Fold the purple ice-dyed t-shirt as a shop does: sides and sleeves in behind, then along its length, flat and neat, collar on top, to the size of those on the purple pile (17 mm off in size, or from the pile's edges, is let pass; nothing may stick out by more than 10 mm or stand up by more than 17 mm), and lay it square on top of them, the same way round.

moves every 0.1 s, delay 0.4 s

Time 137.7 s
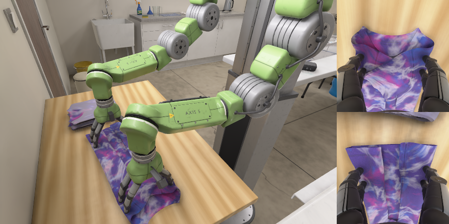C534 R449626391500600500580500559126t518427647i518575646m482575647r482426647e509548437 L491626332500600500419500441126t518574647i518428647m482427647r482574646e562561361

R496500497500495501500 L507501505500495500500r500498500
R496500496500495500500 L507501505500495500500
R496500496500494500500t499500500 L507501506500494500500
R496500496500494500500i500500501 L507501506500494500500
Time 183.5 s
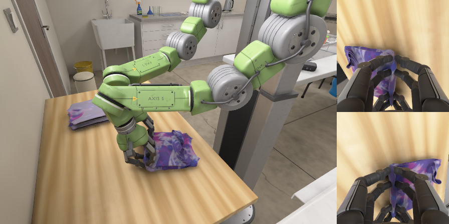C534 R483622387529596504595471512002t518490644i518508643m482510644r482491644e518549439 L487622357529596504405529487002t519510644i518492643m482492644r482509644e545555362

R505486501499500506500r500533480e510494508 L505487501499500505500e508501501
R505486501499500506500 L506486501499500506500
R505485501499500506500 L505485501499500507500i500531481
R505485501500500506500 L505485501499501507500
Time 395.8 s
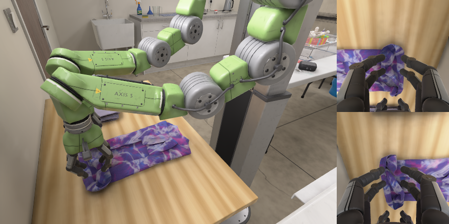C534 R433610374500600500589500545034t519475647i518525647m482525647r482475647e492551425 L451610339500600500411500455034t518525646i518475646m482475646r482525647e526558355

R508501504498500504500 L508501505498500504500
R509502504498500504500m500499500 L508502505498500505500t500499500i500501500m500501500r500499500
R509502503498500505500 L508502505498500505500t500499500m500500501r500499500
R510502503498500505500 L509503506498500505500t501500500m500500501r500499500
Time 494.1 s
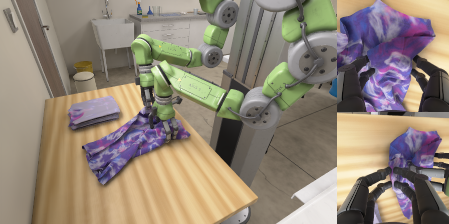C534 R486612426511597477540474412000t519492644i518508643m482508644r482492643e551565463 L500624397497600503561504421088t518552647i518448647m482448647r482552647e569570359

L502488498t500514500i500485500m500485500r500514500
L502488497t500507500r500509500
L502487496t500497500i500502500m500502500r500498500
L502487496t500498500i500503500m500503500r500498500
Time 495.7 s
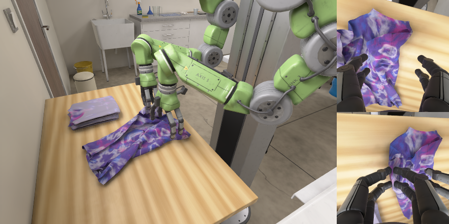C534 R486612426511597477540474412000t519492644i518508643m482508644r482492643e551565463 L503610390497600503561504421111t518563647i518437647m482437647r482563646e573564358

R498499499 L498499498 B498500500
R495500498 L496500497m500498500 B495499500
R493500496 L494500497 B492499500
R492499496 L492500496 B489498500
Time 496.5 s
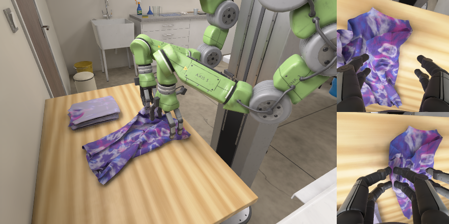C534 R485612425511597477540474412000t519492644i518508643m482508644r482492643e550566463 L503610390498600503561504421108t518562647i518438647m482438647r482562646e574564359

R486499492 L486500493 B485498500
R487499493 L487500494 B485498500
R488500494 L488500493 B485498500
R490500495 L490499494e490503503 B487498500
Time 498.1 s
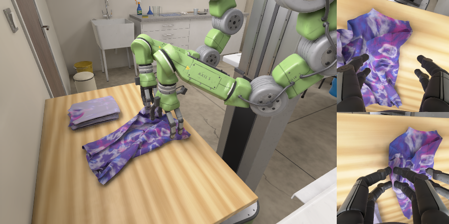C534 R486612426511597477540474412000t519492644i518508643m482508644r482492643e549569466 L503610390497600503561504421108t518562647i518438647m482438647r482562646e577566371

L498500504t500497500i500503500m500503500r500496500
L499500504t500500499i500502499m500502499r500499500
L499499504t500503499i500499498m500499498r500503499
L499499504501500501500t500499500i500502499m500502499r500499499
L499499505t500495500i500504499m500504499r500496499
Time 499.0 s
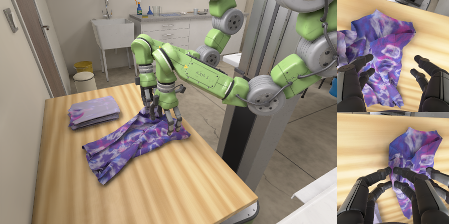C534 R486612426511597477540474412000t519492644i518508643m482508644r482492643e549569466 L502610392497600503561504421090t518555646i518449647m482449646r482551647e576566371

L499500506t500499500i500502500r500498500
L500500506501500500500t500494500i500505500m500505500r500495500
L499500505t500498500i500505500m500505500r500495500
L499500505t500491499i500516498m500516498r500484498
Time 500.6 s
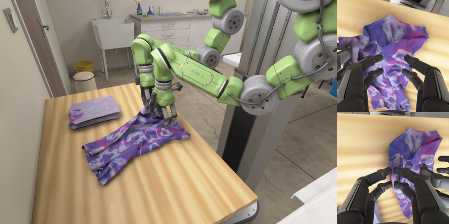C534 R486612426511597477540474412000t519492644i518508643m482509644r482492643e549569466 L499612401496600506561507421044t518531646i518471646m482470646r482529646e572567373

L500507503r500510503
L500507502501500501500t500503501
L501508501
L501509501
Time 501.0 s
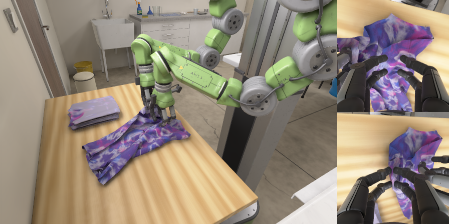C534 R486612426511597477540474412000t519492644i518508643m482509644r482492643e549569466 L499614402496600506561507421023t518521645i518482644m482482644r482517644e572568373

L500509501
L501508501
L501508500
L501508500
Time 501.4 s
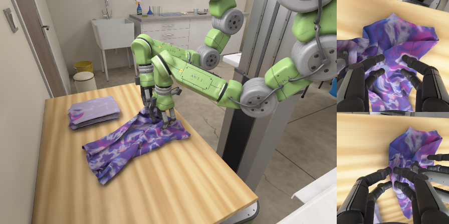C534 R486612426511597477540474412000t519492644i518508643m482509644r482492643e549569466 L498618403495600507561508421037t518527647i518474646m482473646r482527647e573569373

L500507500
L500506500t500498500i500501501m500502501r500498500
L501504499t500497499i500503500m500504500r500495499
L503502499t500489497i500514496m500514496r500484495
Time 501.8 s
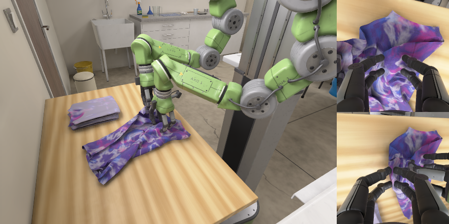C534 R486612426511597477540474412000t519492644i518508643m482509644r482492643e549569466 L498621403495600507561508421038t518527647i518474646m482473646r482527647e573570373

L503500498t500480493i500528489m500528489r500471489
L503500498t500473489i500537482m500536482r500464482
L502499498t500478490i500530485m500529485r500471485
L503500498t500486495i500518492m500521491r500479491
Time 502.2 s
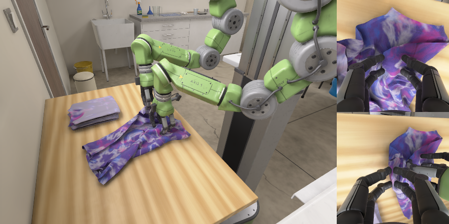C534 R486612426511597477540474412000t519492644i518508643m482509644r482492643e549569466 L498624403495600507561509421036t518526647i518474647m482474647r482526647e573571373

L503500497t500488496i500515494m500518493r500482493
L503500497t500486494i500519491m500522490r500479490
L503500498t500484492i500521489m500524487r500477487
L503500498t500482491i500524487m500527485r500474485
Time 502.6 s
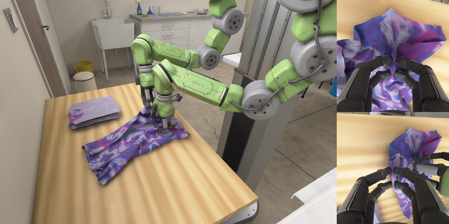C534 R486612426511597477540474412000t519492644i518508643m482509644r482492643e549569466 L499624403495600507561509421000t518510642i518494640m482491641r482507641e574571372

L502500498t500480490i500526485m500529483r500472483
L502500498r500471483
Lt500479489i500527484m500530483
L501499499t500480490i500526485m500529484r500472484
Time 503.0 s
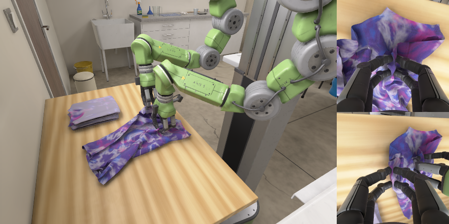C534 R486612426511597477540474412000t519492644i518508643m482509644r482492643e549569466 L500624402495600507561509421000t518510643i518494642m482491643r482507643e575571372

Lt500481490i500525486m500527485r500474485
Lt500479488i500528483m500530481r500470481
L501500500t500478487i500529482m500531480r500469480
hold
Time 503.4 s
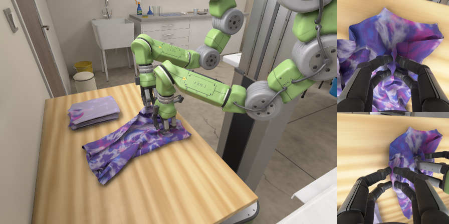C534 R486612426511597477540474412000t519492644i518508643m482509644r482492643e549569466 L501625401495600507561509421000t518509644i518493642m482491643r482507643e576571371

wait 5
Re501495500 L501497500e501492500
L501493500499500500500e500491500
L501491499e499494501
L502492498499500499500e498500501
L502490498499500499500
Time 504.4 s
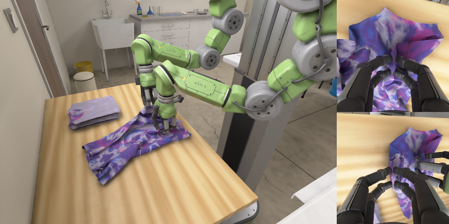C534 R486612426511597477540474412000t519492644i518508643m482509644r482492643e549569466 L501625401495600507561509421000t518509644i518493643m482491644r482507643e576571371

L502490498499501499500
L502489497499501499500
L503489496499501499500
L503489495498501499500
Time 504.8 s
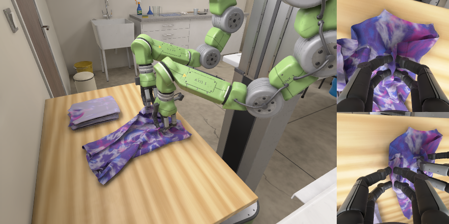C534 R486612426511597477540474412000t519492644i518508643m482509644r482492643e549568466 L501622400495600506561507421000t518509644i518493643m482491644r482507644e576568371

L503489495498501499500
L503489494498501499500
L504490492499502499500
R500500501 L504490491499502499500
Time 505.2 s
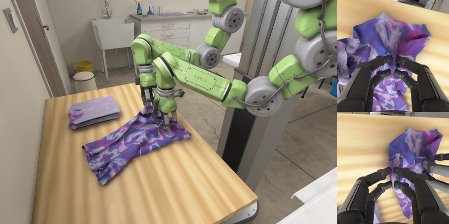C534 R486612426511597477540474412000t519492644i518508643m482509644r482492643e550568466 L501617399497600504560505420000t518509644i518493643m482491644r482507644e575567372

R500500502501499501500 L505490491498502499500
R500500502501498501500 L506491490498502498500
R500499502502497501500 L505491489498502499500
R500500502502498501500 L506492488498502499500
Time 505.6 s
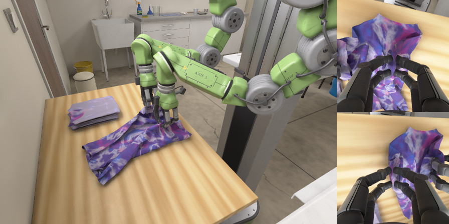C534 R486612426511597477540474412000t519492644i518508643m482509644r482492643e550568466 L503613396498600502559503419000t518509644i518493643m482491644r482507644e576565372

R500500503502498501500 L506492487498503499500
R500501503502497501500 L507493487498503499500
R499500503502497502500 L506494487498504499500
R499500503502497502500 L507496486498504499500
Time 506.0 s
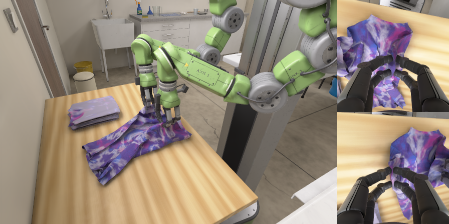C534 R485612427511597478542476413000t519492644i518508643m482509644r482492643e549567466 L505609392500600500556500417000t518509644i518493643m482491644r482507644e577564371

R500500503502497501500 L507497486499504499500
R500501503502497501500 L508498486499504499500
R500501503502497502500 L508498486499505499500
R500502503502497502500 L508500486499505499500
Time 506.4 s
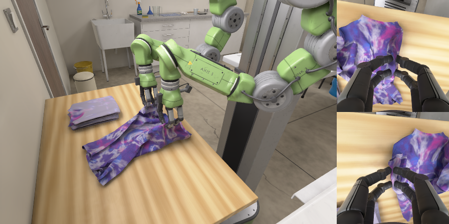C534 R485612428510598482546479414000t519492644i518508643m482509644r482492643e549567466 L507606387501600497553497415000t518509644i518493643m482491644r482507644e579562371

R500502503502497502500 L508501486499505500500
R499502502503496502500 L508502486499506500500
R500501502503496501500 L507502486499506500500
R500501502502497501500 L508504487499505500500
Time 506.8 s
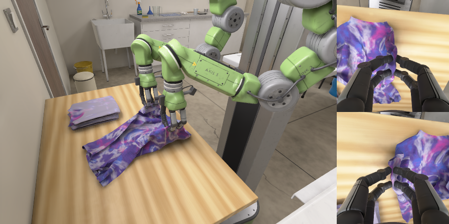C534 R484613429508598485550483415000t519492644i518508643m482509644r482492643e549567466 L510605381502600496547496412000t518509644i518493643m482491644r482507644e582562370

R500502502502497502500 L507505487499505500500
R500503502502497502500 L507506488500505500500
R500502502502496502500 L507505488500505500500
R500502502502496501500 L507506489500505500500
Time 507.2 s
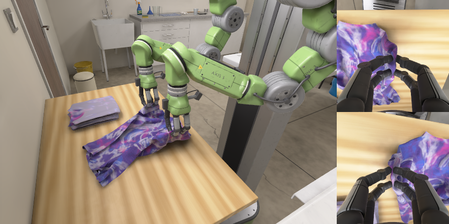C534 R484614430507599489554487417000t519492644i518508643m482509644r482492643e549567466 L513606375502600495540495408000t518509644i518493643m482491644r482507644e586563370

R501502502503497501500 L506507490500505500500
R501503502503497502500i500469481 L505508491500504500500
R500503501502497502500 L505507491501504501500
R500503501502497501500 L505507492501503501500
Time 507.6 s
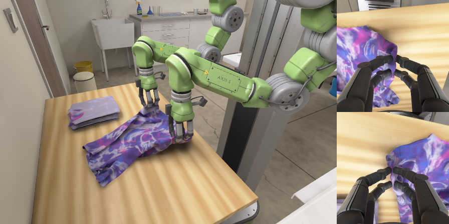C534 R483615431505600492559490419000t519492644i518508643m482509644r482492643e550567467 L516608370502600495533495406000t518509644i518493643m482491644r482507644e589565371

R500502501502497501500 L504507492501503500500
R501502501502497501500 L504508493501503500500
R501502501501498502500 L504508494
R501502500501498501500 L503508495501502501500
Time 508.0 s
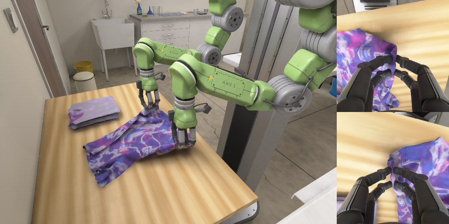C534 R483616432503600495562495422000t519491644i518507643m482509644r482492643e550567467 L518612366501600496527496404000t518509644i518493643m482491644r482507644e592566372

R501502500502498501500 L503507495
R500502500502498501500 L502506496501501500500
R500502501t499523487 L502506497501501500500
L501504498
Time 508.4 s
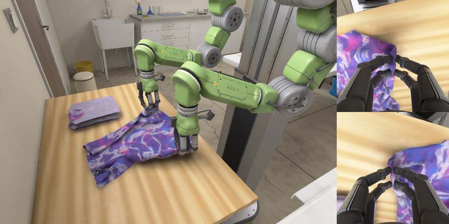C534 R483617432502600498565497424000t519491644i518507644m482509644r482492643e550567467 L520615363501600498524498403000t518509644i518493643m482491644r482507644e594568373

L501501499
Ri500469480
Rr500531481
R501499500
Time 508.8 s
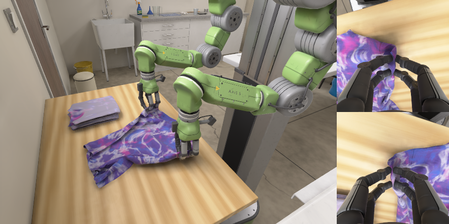C534 R483618432500600500567500426000t519491644i518507644m482508644r482492643e550567468 L520618361500600499522499402000t518509644i518493643m482491644r482507644e595568374

R501495500500499500500e501494500 L500495500e500493500
R501487500e500486500 L500486500e500485500
R500478500e500479500 L501478500e500478500
R500474500e500476500 L501474500e500476500
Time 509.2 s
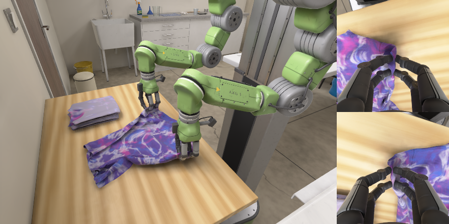C534 R483618432500600500567500426000t519491644i518507644m482509644r482492643e550567468 L520618361500600499522499402000t518509644i518493643m482491644r482507644e595569374

R500473500e500475500 L501473500e500475500
R501477501e501476500 L500476501e500476500
R501483501e501481501 L500483501e500480500
Re501490500
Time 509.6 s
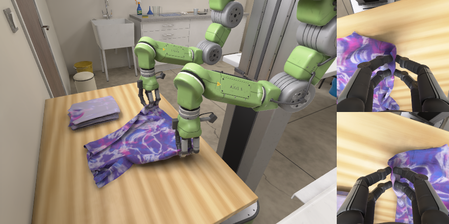C534 R483613432501600500568500426000t519491644i518507644m482509644r482493644e551562468 L520613361500600499522499402000t518509644i518493643m482491644r482507644e595563374

R500498500 L501498500
hold
hold
hold
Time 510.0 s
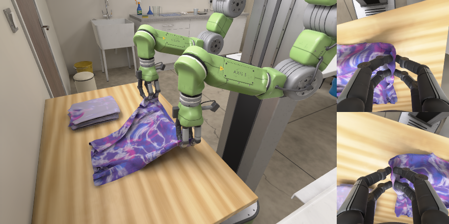C534 R483604432500600500568500426000t519491644i518507644m482509644r482493644e551553468 L520604361500600499522499402000t518509644i518493643m482491644r482507644e595554374

hold
hold
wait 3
R499495500500500501500 L500496498500501501500
R498491500499500502500 L499491497500501502500
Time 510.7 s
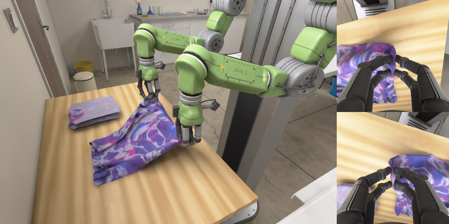C534 R483603432500600500568500426000t519491644i518507644m482509644r482493644e551552468 L520603361500600499522499402000t518509644i518493643m482491644r482507644e595553374

R497488499499500503500 L498488496499500503500
R497488499499499503500 L498488496498500503500
R495487498499499503500 L497488496498501503500
R494487498498499503500 L496487496499501503500
R494486498498500503500 L495486495499501503500
R494486498498500503500 L495485494498501503500
